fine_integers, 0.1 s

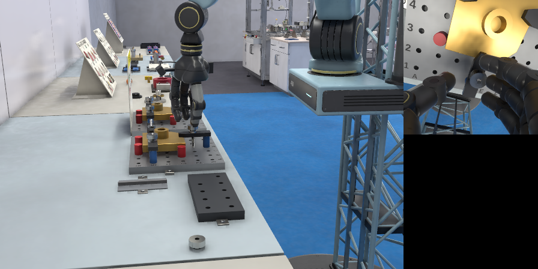R 505 108 123, 3 -7 -100, 33 -94 8, 41, tips 0 -33 175, 30 20 176, 0 31 178, -30 28 178. Base. Camera 522 1415 427, -4 -96 -27, -100 4 -1
50496,10805,12255,30176,5222,269,4127,0,-3338,17533,3034,1958,17629,0,3118,17796,-3034,2765,17803,0,0,0

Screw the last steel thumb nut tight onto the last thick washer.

50460,15958,13273,30078,6230,264,4708,0,-3658,17530,3034,3140,17742,0,3340,17799,-3034,3200,17778,10,0,0
